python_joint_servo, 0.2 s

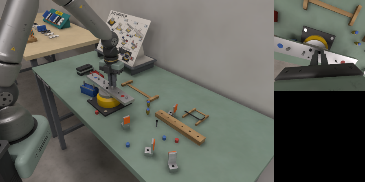R joints 41 26 -5 114 3 41 -23, 361 -330 915, -1 0 -100, -43 -90 0, 9. Torso joints 512. Base. Camera -528 -466 1433, 85 2 -53, 2 -100 0
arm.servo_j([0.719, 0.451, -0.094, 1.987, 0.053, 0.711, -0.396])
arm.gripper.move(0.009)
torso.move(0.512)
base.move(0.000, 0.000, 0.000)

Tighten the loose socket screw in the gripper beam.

arm.servo_j([0.616, 0.457, -0.217, 1.988, 0.143, 0.713, 0.042])
arm.gripper.move(0.000)
